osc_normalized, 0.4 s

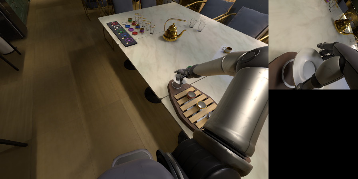R 507 -448 109, -1 -5 -100, 98 -20 0, 81, tips 15 -13 102, 20 106 95, 3 88 105, -10 87 103. Base. Head -15 55. Camera 120 -21 674, 56 -15 -82, -26 -97 0

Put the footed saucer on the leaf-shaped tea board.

[0.008, -0.002, -0.195, -0.034, 0.014, -0.002, -1.00, 0.000, 0.000, 0.000, 0.000, 0.000, 0.000, 0.000, 0.000, 0.000, 0.000, 0.000, 0.000, 0.000, 0.000, 0.000, 0.000, 0.000]
